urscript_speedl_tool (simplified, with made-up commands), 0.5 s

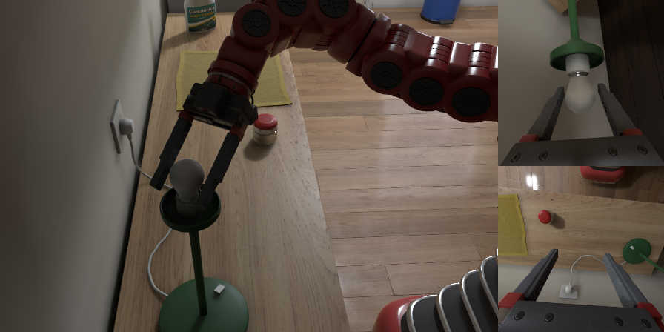R 17 415 777, 0 100 0, 5 0 -100, 80. L -85 433 422, -39 50 -78, 89 -1 -46, 58. Camera 785, 0 68 73, 100 0 0

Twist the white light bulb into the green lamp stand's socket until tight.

right: speedl(in_tool([0.000, 0.000, 0.000, 0.00, 0.00, 0.00]), a=5)
right: rq_move(0)
left: speedl(in_tool([0.002, 0.001, 0.001, -0.01, 0.00, 0.00]), a=5)
left: rq_move(197)
